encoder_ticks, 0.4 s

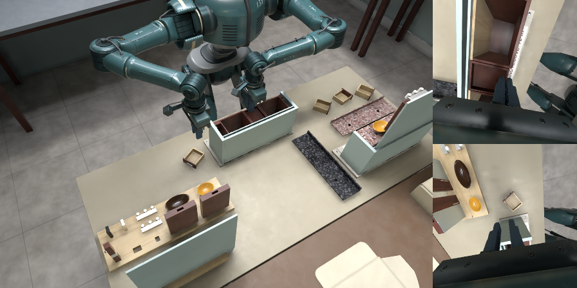R joints 119 71 -116 114 -81 88 -50, 399 -337 210, 0 0 -100, -100 -1 0, 18. L joints 93 0 -95 96 92 -85 7, 349 -92 159, 2 0 -100, -100 -1 -2, 3. Torso joints 380. Base. Camera 1007 -590 1039, -52 28 -81, 47 88 0
3407,2853,724,3340,1127,3049,1478,18,3110,2045,971,3145,3093,1081,2127,3,380,0,0,2048

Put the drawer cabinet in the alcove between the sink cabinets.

3408,2853,724,3340,1127,3049,1478,19,3110,2045,971,3145,3093,1081,2127,16,380,0,0,2048
